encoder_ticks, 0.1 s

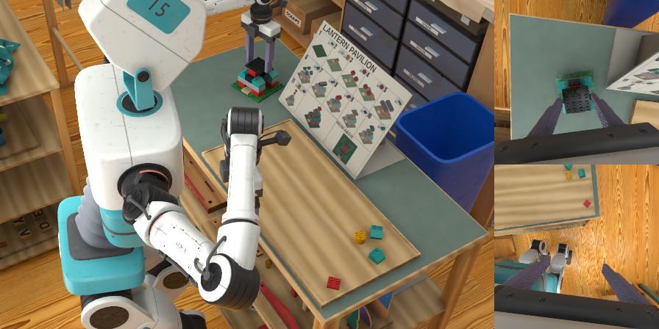R joints 133 68 -85 132 -45 110 -106, 240 -259 1063, 0 0 -100, 0 -100 0, 128. L joints 77 61 -69 58 80 -95 26, 511 547 843, 0 0 -100, 52 -86 0, 72. Torso joints 286. Base. Camera -18 -1163 2146, 20 68 -70, 97 -25 3
3564,2819,1086,3549,1534,3303,836,128,2924,2742,1267,2707,2953,969,2349,72,286,0,0,2048

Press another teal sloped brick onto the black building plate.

3564,2819,1086,3549,1534,3303,836,128,2942,2749,1275,2738,2953,940,2345,68,286,0,0,2048
